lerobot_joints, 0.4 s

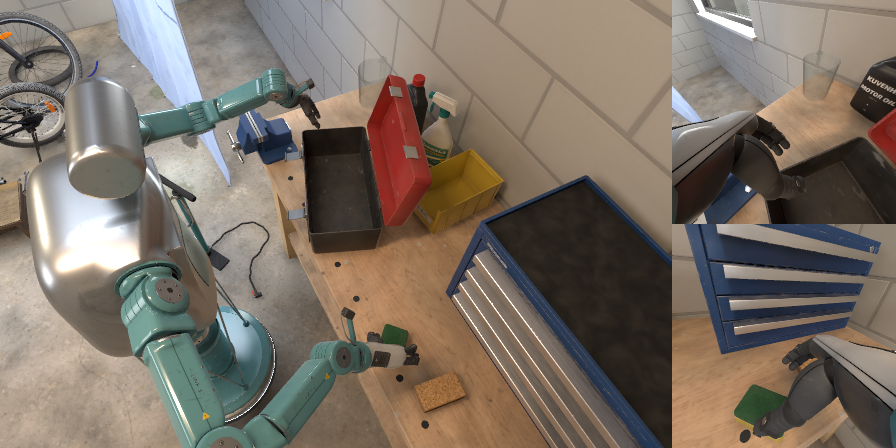R joints 47 90 -65 117 30 -38 118, 482 -429 993, 42 40 -82, 70 -72 0, 87, tips 15 -4 124, 21 98 125, 4 98 125. L joints 53 32 -30 94 26 -99 107, 609 284 1042, 38 -42 -82, -33 -89 31, 45, tips 15 -17 124, 21 -77 125, 4 -77 125. Torso joints 357. Camera 215 -677 2027, 24 49 -84, 90 -43 0
{"right_j1.pos": 47.5, "right_j2.pos": 89.8, "right_j3.pos": -65.2, "right_j4.pos": 117.0, "right_j5.pos": 30.1, "right_j6.pos": -37.9, "right_j7.pos": 118.2, "right_grip.pos": 91, "right_thumb_x.pos": 15.1, "right_thumb_y.pos": -4.2, "right_thumb_z.pos": 124.0, "right_index_x.pos": 21.1, "right_index_y.pos": 98.3, "right_index_z.pos": 125.4, "right_middle_x.pos": 4.1, "right_middle_y.pos": 97.9, "right_middle_z.pos": 125.3, "left_j1.pos": 53.5, "left_j2.pos": 32.0, "left_j3.pos": -29.7, "left_j4.pos": 94.0, "left_j5.pos": 25.9, "left_j6.pos": -99.2, "left_j7.pos": 106.9, "left_grip.pos": 47, "left_thumb_x.pos": 15.4, "left_thumb_y.pos": -16.8, "left_thumb_z.pos": 124.0, "left_index_x.pos": 21.1, "left_index_y.pos": -77.0, "left_index_z.pos": 125.2, "left_middle_x.pos": 4.2, "left_middle_y.pos": -77.0, "left_middle_z.pos": 125.2, "t1.pos": 357.1}

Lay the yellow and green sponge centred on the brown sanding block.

{"right_j1.pos": 47.1, "right_j2.pos": 89.2, "right_j3.pos": -65.5, "right_j4.pos": 116.4, "right_j5.pos": 28.9, "right_j6.pos": -37.7, "right_j7.pos": 119.0, "right_grip.pos": 88, "right_thumb_x.pos": 15.1, "right_thumb_y.pos": -1.2, "right_thumb_z.pos": 125.0, "right_index_x.pos": 21.1, "right_index_y.pos": 97.9, "right_index_z.pos": 124.9, "right_middle_x.pos": 4.1, "right_middle_y.pos": 96.9, "right_middle_z.pos": 125.3, "left_j1.pos": 53.5, "left_j2.pos": 32.0, "left_j3.pos": -29.7, "left_j4.pos": 94.0, "left_j5.pos": 25.9, "left_j6.pos": -99.2, "left_j7.pos": 106.9, "left_grip.pos": 47, "left_thumb_x.pos": 14.8, "left_thumb_y.pos": -16.6, "left_thumb_z.pos": 123.8, "left_index_x.pos": 21.1, "left_index_y.pos": -77.2, "left_index_z.pos": 125.2, "left_middle_x.pos": 4.2, "left_middle_y.pos": -77.3, "left_middle_z.pos": 125.4, "t1.pos": 357.0}
